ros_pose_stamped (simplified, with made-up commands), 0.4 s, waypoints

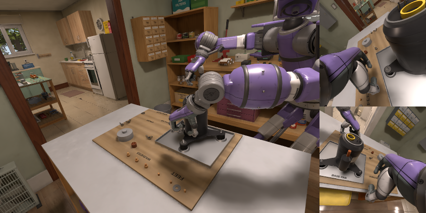R 520 -57 205, 0 -1 -100, 94 35 -1, 22, tips 17 21 106, 17 73 108, 6 44 74, -10 40 66. L 664 210 111, 0 0 -100, -73 68 0, 18, tips 17 -24 106, 17 -70 108, 6 -44 74, -10 -40 66. Base. Camera 780 697 454, -8 -91 -40, -98 14 -13
right_pose: {position: {x: 0.5198, y: -0.0571, z: 0.2052}, orientation: {x: -0.572, y: -0.820, z: 0.003, w: 0.000}}
right_gripper: {position: 0.0222}
right_thumb: {thumb_x: 0.0167, thumb_y: 0.0211, thumb_z: 0.1061}
right_index: {index_x: 0.0169, index_y: 0.0728, index_z: 0.1079}
right_middle: {middle_x: 0.0065, middle_y: 0.0438, middle_z: 0.0744}
right_ring: {ring_x: -0.0101, ring_y: 0.0401, ring_z: 0.0663}
left_pose: {position: {x: 0.6636, y: 0.2097, z: 0.1113}, orientation: {x: -0.401, y: 0.916, z: 0.001, w: 0.002}}
left_gripper: {position: 0.0181}
left_thumb: {thumb_x: 0.0165, thumb_y: -0.0236, thumb_z: 0.1060}
left_index: {index_x: 0.0170, index_y: -0.0699, index_z: 0.1076}
left_middle: {middle_x: 0.0059, middle_y: -0.0435, middle_z: 0.0738}
left_ring: {ring_x: -0.0098, ring_y: -0.0403, ring_z: 0.0659}
base: {forward: 0.0000, left: 0.0000, turn_left: 0.000}

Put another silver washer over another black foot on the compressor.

right_pose: {position: {x: 0.5202, y: -0.0572, z: 0.2049}, orientation: {x: -0.572, y: -0.820, z: 0.003, w: 0.001}}
right_thumb: {thumb_x: 0.0171, thumb_y: 0.0216, thumb_z: 0.1063}
right_index: {index_x: 0.0164, index_y: 0.0729, index_z: 0.1075}
right_middle: {middle_x: 0.0065, middle_y: 0.0439, middle_z: 0.0738}
right_ring: {ring_x: -0.0101, ring_y: 0.0403, ring_z: 0.0656}
left_pose: {position: {x: 0.6641, y: 0.2097, z: 0.1110}, orientation: {x: -0.401, y: 0.916, z: 0.001, w: 0.002}}
left_gripper: {position: 0.0176}
left_thumb: {thumb_x: 0.0163, thumb_y: -0.0237, thumb_z: 0.1060}
left_index: {index_x: 0.0169, index_y: -0.0697, index_z: 0.1076}
left_middle: {middle_x: 0.0059, middle_y: -0.0435, middle_z: 0.0739}
left_ring: {ring_x: -0.0098, ring_y: -0.0403, ring_z: 0.0660}
base: {forward: 0.0414, left: -0.0556, turn_left: 0.161}
